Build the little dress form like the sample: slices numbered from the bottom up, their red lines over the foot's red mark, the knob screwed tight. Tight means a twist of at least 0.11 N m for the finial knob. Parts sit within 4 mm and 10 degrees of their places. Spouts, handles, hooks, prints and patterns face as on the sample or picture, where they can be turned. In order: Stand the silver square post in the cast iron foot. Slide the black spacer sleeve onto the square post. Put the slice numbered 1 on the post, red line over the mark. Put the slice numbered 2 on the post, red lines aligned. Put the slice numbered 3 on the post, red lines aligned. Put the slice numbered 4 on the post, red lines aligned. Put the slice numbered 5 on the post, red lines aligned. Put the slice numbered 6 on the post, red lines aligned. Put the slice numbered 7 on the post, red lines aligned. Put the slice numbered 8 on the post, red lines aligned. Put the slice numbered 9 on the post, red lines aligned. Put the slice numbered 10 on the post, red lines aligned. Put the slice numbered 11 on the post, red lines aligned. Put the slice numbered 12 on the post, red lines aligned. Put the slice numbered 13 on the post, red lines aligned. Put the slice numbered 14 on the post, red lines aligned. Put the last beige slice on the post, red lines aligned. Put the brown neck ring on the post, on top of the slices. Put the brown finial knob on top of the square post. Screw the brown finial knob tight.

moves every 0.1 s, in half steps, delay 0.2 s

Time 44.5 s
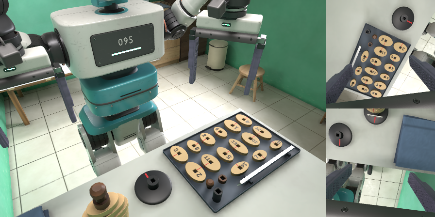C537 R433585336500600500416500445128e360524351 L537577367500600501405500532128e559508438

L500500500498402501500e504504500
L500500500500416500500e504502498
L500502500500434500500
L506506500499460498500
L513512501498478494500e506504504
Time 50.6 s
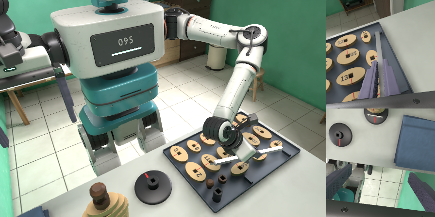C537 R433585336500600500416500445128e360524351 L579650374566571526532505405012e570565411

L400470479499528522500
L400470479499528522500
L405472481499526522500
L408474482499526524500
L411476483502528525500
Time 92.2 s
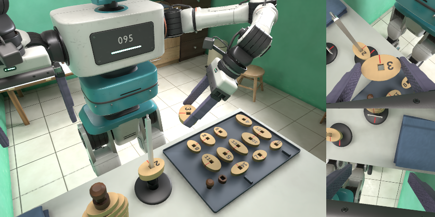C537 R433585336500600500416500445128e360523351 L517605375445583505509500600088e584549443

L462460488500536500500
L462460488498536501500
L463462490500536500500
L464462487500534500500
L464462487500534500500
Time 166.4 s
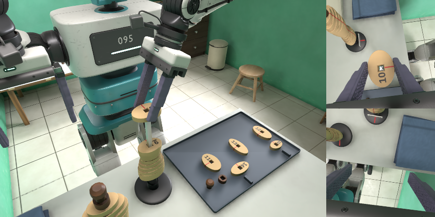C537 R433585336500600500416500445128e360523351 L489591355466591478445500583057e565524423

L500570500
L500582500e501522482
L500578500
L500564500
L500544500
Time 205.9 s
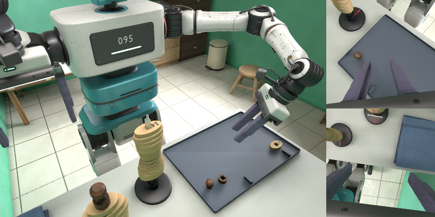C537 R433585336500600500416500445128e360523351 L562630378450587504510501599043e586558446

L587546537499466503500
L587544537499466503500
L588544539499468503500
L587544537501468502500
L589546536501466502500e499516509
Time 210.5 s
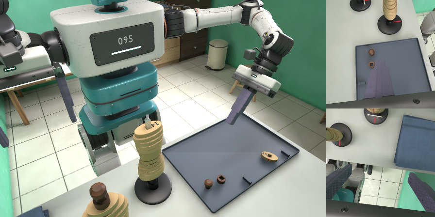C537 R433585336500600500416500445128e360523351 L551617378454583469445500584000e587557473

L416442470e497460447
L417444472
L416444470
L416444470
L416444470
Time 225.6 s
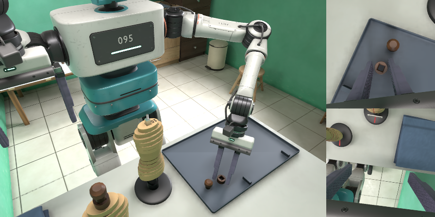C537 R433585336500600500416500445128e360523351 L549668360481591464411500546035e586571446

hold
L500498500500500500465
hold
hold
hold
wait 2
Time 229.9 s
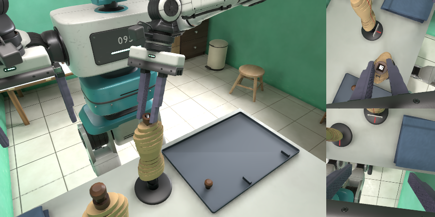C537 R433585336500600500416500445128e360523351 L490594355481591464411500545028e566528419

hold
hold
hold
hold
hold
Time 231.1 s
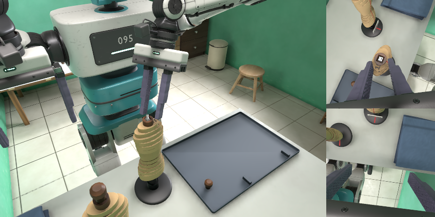C537 R433585336500600500416500445128e360523351 L494593360482592464410500544035e569527425

L543528488516466496500
L541536485516466496500
L544548486514466496500
L547560487513466499500
L547576489513466501500
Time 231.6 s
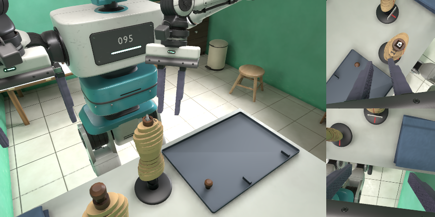C537 R433585336500600500416500445128e360523351 L507597362494596472401499516035e570527427

L548588486513466501500
L548594486513466501500e503536477
L548596486512468502500e504538479
L547596489512468502500e503544477
L547596489512468503500e503550477
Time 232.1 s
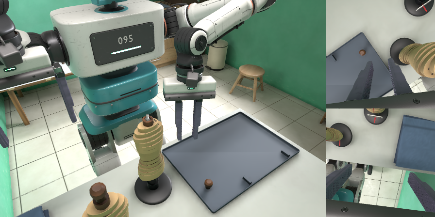C537 R433585336500600500416500445128e360523351 L519618359500599483401498486035e571534422

L547596487512468503500
L547594487512468502500
L539590490509472501500
L531580491507478501500
L519562494504486500500
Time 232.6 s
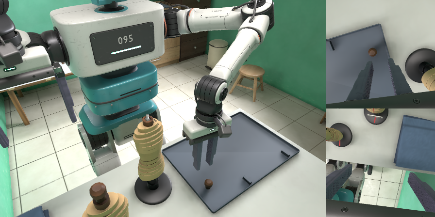C537 R433585336500600500416500445128e360523351 L532645356501600496410499456035e572549415

L507542497
L502520499
hold
L500500500
hold
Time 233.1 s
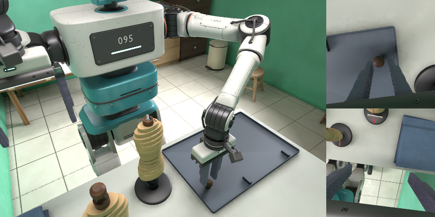C537 R433585336500600500416500445128e360523351 L537660354500600500416500446035e570558412

hold
L503508503
L506516504
L503524503
L501526502
L500524500
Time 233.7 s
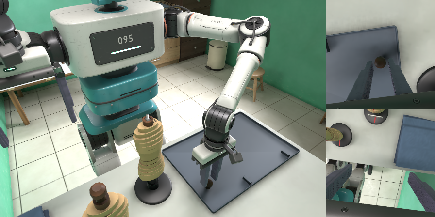C537 R433585336500600500416500445128e360523351 L538662355500600500416500446035e571559412

L500522500
hold
L500504500
hold
L500500500500500500495
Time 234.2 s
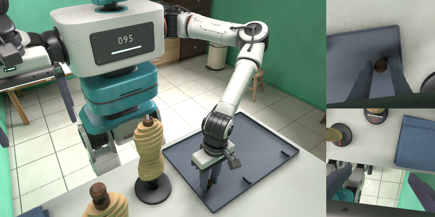C537 R433585336500600500416500445128e360523351 L538667355500600500416500446035e570562412

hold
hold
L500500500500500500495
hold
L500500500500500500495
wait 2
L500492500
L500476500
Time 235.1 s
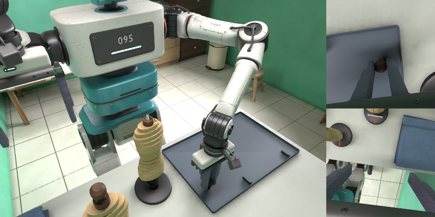C537 R433585336500600500416500445128e360523351 L538667355500600500416500446027e570562412

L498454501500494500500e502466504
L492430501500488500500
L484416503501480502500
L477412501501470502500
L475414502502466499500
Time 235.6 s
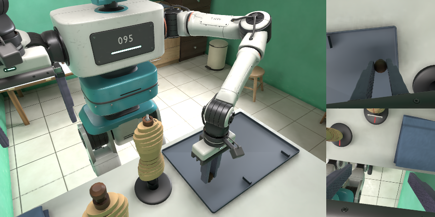C537 R433585336500600500416500445128e360523351 L536655355500600499419500441028e571556413

L474416500502464499500
L474418500501464502500
L472418501501466502500
L470422502502466499500
L468426501502464499500e478454499
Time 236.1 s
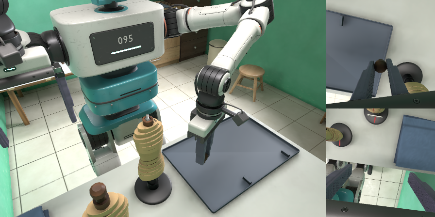C537 R433585336500600500416500445128e360523351 L529631356500600500443499418027e570543415

L466428501500464500500e477452501
L466432501500464500500e476458499
L463436500501464502500e473460498
L459438500501466502500e471462497
L457442501500466500500
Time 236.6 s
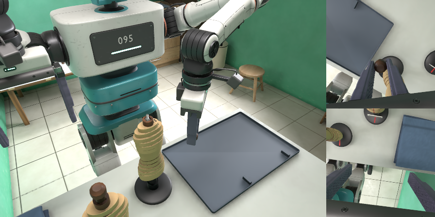C537 R433585336500600500416500445128e360523351 L520611356500600500475500403027e564530416

L454446500500464500500
L454448500500464500500
L454448500500466500500
L454450500500466500500
L452450500501464502500
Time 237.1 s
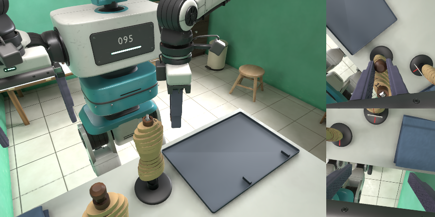C537 R433585336500600500416500445128e360523351 L508595356500600500509500400027e555520415

L450456499501464502500
L445468499500468500500
L448484500500474500500
L459496500500482500500
L473502498500490500500
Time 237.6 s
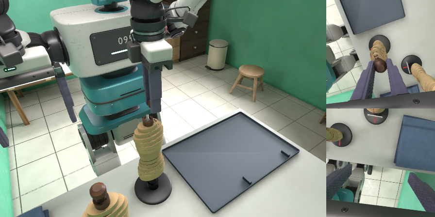C537 R433585336500600500416500445128e360523351 L492584356500600500542500409027e541511412

hold
hold
hold
hold
L505506502
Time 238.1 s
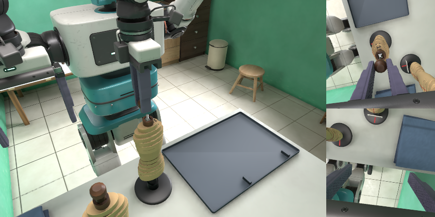C537 R433585336500600500416500445128e360523351 L489584355500600500546500411027e538510411

L510512504
L510514502
L507512501
L503512501
L500514500
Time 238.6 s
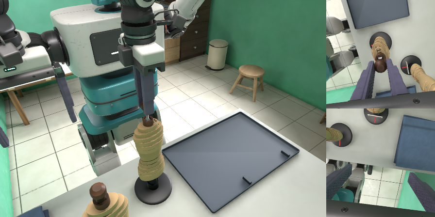C537 R433585336500600500416500445128e360523351 L491586356500600500546500411027e540511412

L500512500
L500510500
L500506500
hold
hold
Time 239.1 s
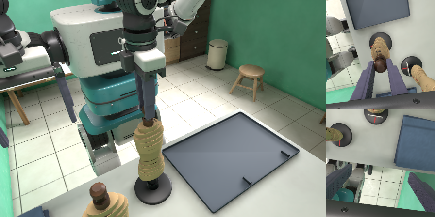C537 R433585336500600500416500445128e360523351 L491589356500600500546500411027e541512411

L500504500500526500500
L500504500500556500500
L500504500500580500500
L500504500500598500500
L502504499500606500500
L502504499500606500500
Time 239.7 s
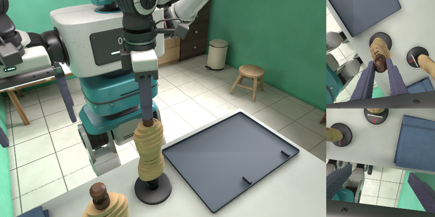C537 R433585336500600500416500445128e360523351 L491589356500600500511500401027e543515410

L500504500500606500500
L500504500500606500500
L500504500500608500500
L500504500500608500500
L500504500500606500500
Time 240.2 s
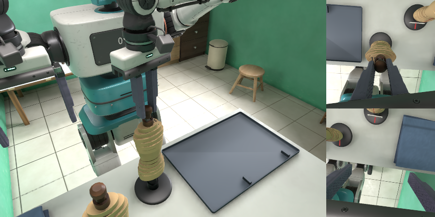C537 R433585336500600500416500445128e360523351 L491589356500600500422500437027e547523406

L502504499502606499500
L502504499502606499500
L500504500500606500500e505520491
L500504500500608500500
L500504500500608500500
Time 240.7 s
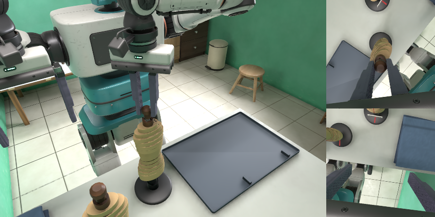C537 R433585336500600500416500445128e360523351 L491589356500600500405500532027e549531402

L500504500500606500500
L500504500500606500500
L500504500500608500500e500516494
L500504500500608500500e498498501
L500504500499606498500
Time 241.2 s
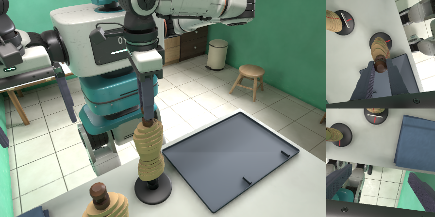C537 R433585336500600500416500445128e360523351 L491589356500600500477500597027e550537400

L500504500500606500500e500500500
L500504500500608500500e501494502
L500504500500606500500
L500504500500606500500e502504499
L500504500500608500500e501498502
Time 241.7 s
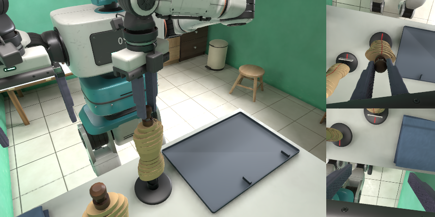C537 R433585336500600500416500445128e360523351 L491589356500600500570500571027e550536400

L500504500500608500500
L500504500500604500500
L500504500500588500500
L500504500500568500500
L500504500500540500500
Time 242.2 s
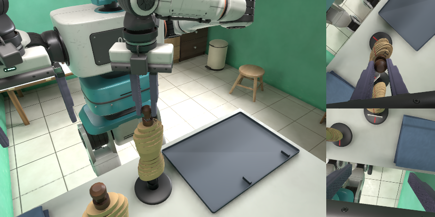C537 R433585336500600500416500445128e360523351 L491589356500600500598500479027e550539399

hold
hold
L500504500500500500510
hold
hold
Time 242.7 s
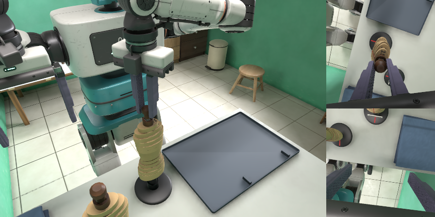C537 R433585336500600500416500445128e360523351 L491589356500600500586500449027e550541398

hold
L502500499500496500500
L500500500500474500500
L500498500500448500500e500484506
L500498500500424500500
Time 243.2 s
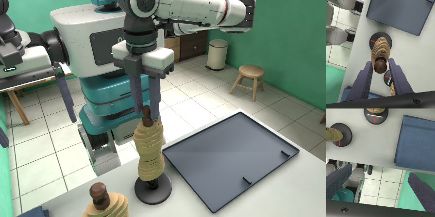C537 R433585336500600500416500445128e360523351 L491590356500600500588500453037e550541398

L500500500500408500500
L500500500500402500500
L501500502500400500500
L500500500500398500500e498474512
L500500500500398500500
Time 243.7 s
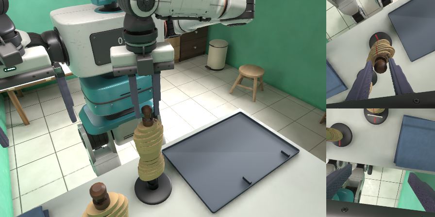C537 R433585336500600500416500445128e360523351 L491590356500600500595500530037e550537400

L500500500500400500500
L500500500500400500500
L500500500500398500500
L500500500498398501500
L500500500498400501500e495472513
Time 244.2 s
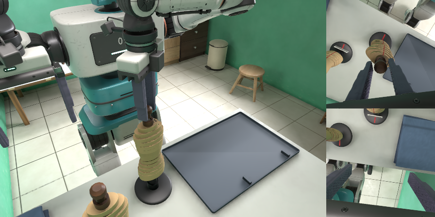C537 R433585336500600500416500445128e360523351 L491590356501600500519500598037e549529403

L500500500500400500500
L500500500501400502500
L500500500501400502500
L500500500500398500500e487468514
L500500500499398498500
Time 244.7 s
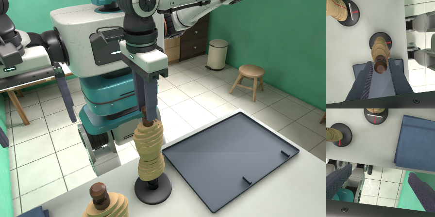C537 R433585336500600500416500445128e360523351 L491590356500600500437500578037e547523405

L500500500500400500500
L500500500500400500500
L500500500500400500500e479468517
L500500500500400500500
L500500500500398500500
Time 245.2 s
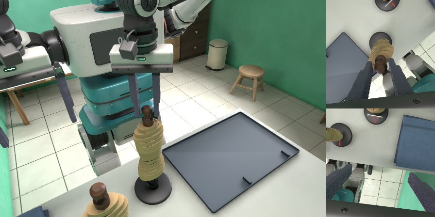C537 R433585336500600500416500445128e360523351 L491590356500600500400500492037e543516409

L500500500500398500500
L500500500500400500500
L500498500500400500500
L500498500500400500500e463470520
L498500501500402500500
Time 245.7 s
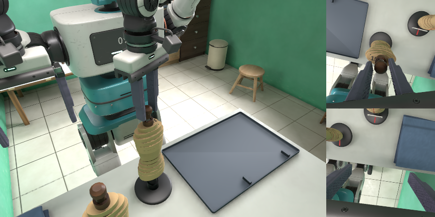C537 R433585336500600500416500445128e360523351 L491590356500600500450500413037e537508414

L500500500500416500500
L500500500500436500500
L500500500500466500500
hold
hold
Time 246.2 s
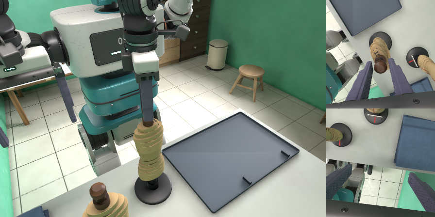C537 R433585336500600500416500445128e360523351 L491590356500600500525500403037e528501418

L500500500500500500495
hold
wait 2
L500500500500500500495
hold
L500500500500500500495
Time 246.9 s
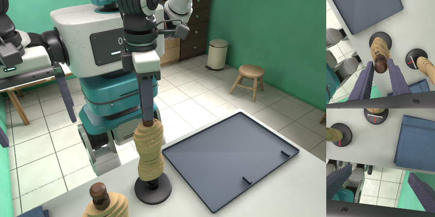C537 R433585336500600500416500445128e360523351 L491590356500600500526500403032e528501418

hold
L500500500500506500495
L500500500500528500500
L500500500500554500500
L500500500500578500500
L502500499500596500500
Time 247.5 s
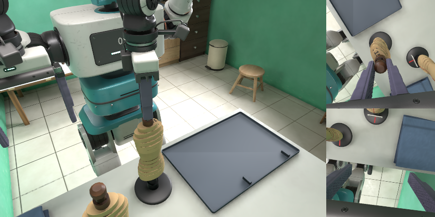C537 R433585336500600500416500445128e360523351 L491590356500600500517500401027e529501418

L502500499500604500500
L500500500500604500500
L500500500500604500500
L500500500500604500500e523526484
L500500500500604500500
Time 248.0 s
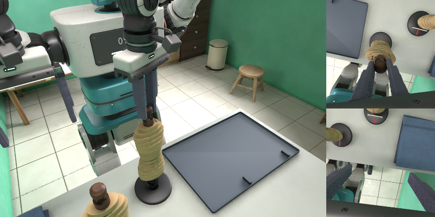C537 R433585336500600500416500445128e360523351 L491590356500600500434500425027e538509413

L500500500500606500500
L500500500500606500500
L500500500500604500500
L500500500500604500500e512526488
L500500500500606500500
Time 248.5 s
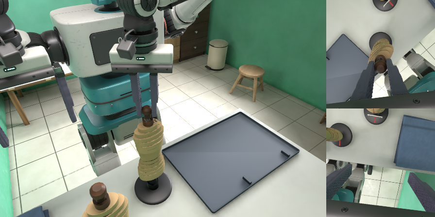C537 R433585336500600500416500445128e360523351 L491590356500600500401500516027e544517408

L500500500500606500500
L500500500500604500500
L500502500500604500500
L500502500500606500500e507522491
L500500500500606500500
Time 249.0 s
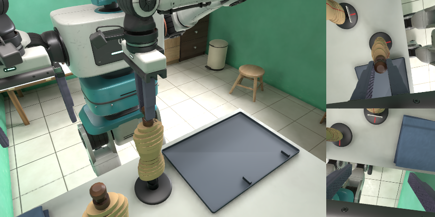C537 R433585336500600500416500445128e360523351 L491590356500600500461500592027e548525405

L500500500500604500500
L500500500500604500500
L500500500500606500500
L498500501500606500500e503518492
L498500501500606500500
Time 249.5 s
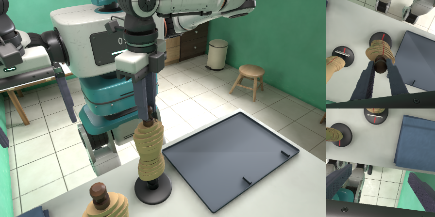C537 R433585336500600500416500445128e360523351 L491590356500600500565500576027e550534401

L500500500500606500500
L500500500500604500500
L500500500500604500500
L500500500500602500500
L500500500500588500500
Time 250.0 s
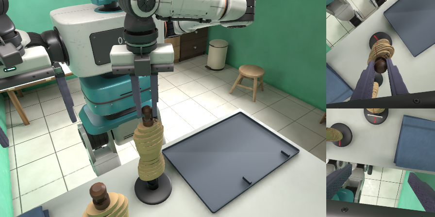C537 R433585336500600500416500445128e360523351 L491590356500600500600500496027e550538399

L500500500500568500500
L500500500500538500500
hold
hold
L500500500500500500510
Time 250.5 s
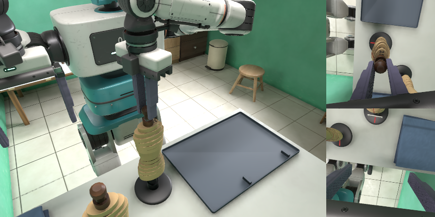C537 R433585336500600500416500445128e360523351 L491590356500600500573500431027e550543398

hold
hold
hold
hold
hold
L500500500500496500500
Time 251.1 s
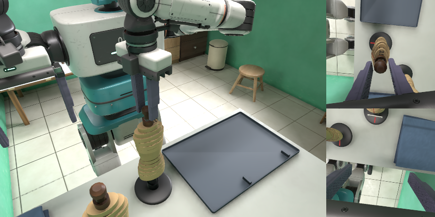C537 R433585336500600500416500445128e360523351 L491590356500600500572500431037e550543398

L500500500500472500500e502490506
L500500500500446500500
L500500500500422500500e501468513
L500500500500404500500e498456516
L500500500500396500500
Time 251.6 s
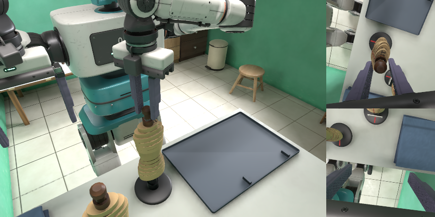C537 R433585336500600500416500445128e360523351 L491590356500600500589500455037e550541398

L500500500500394500500
L500500500500394500500e498474512
L500500500500396500500
L500500500500396500500
L500500500498396501500e495474513
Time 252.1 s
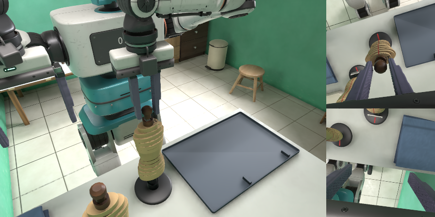C537 R433585336500600500416500445128e360523351 L491590356501600500581500558037e549530402

L498500501498396501500
L498498501501394502500
L500498500501394502500
L502500499500396500500
L500500500500396500500
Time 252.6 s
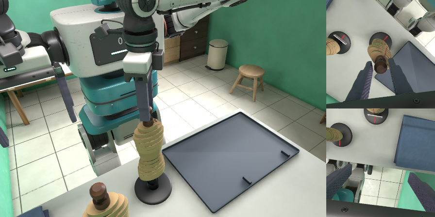C537 R433585336500600500416500445128e360523351 L491590356500600500494500600037e547524405

L500500500500394500500
L500500500500394500500
L500500500500396500500
L500500500500396500500
L500500500500396500500e479466517
